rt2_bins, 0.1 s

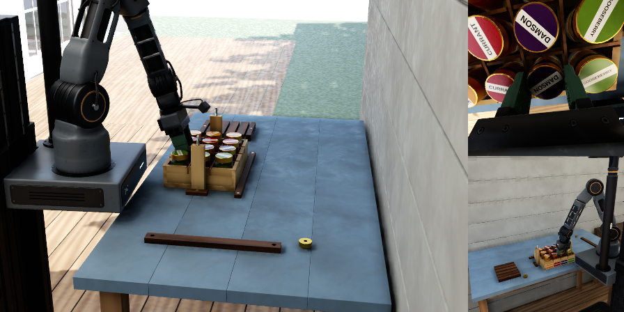R 280 239 895, 31 -2 -95, -6 -100 0, 47. Base. Camera 562 -1474 1492, -8 94 -34, 100 8 1

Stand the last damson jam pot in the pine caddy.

0 128 128 127 128 128 128 86 128 128 128
